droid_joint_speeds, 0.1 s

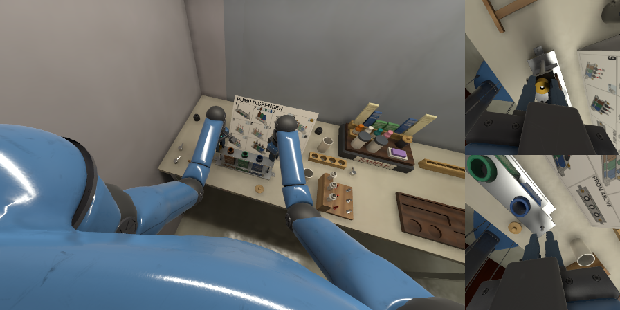R joints -21 28 80 0 -107 -38, 563 -30 974, 0 0 -100, 86 -51 0, 14. L joints 3 21 83 0 -105 55, 564 242 937, 0 0 -100, 85 -52 0, 25. Torso joints 777. Base. Head 18 58. Camera 96 22 1688, 50 16 -85, 31 -95 0

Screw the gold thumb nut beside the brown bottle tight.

[0.00, 0.00, 0.00, 0.00, 0.00, 0.00, 0.85, 0.01, 0.00, 0.00, 0.01, 0.00, -2.25, 0.85, 0.000, 0.000, 0.000, 0.00, 0.00, 0.00]
